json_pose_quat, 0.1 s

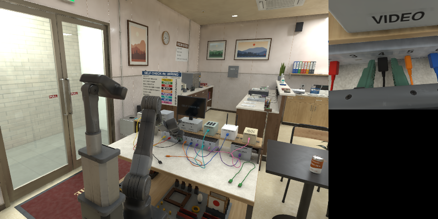R 718 85 59, 64 1 -77, 2 -100 0, 29. Base. Camera -555 -516 656, 83 50 -24, 51 -86 2
{"arm": {"position": [0.718, 0.085, 0.059], "rotation": [0.004, -0.940, -0.008, -0.342], "gripper": 0.029}, "base": [0.000, 0.000, 0.000]}

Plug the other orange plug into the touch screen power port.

{"arm": {"position": [0.712, 0.085, 0.065], "rotation": [0.004, -0.940, -0.007, -0.341], "gripper": 0.034}}
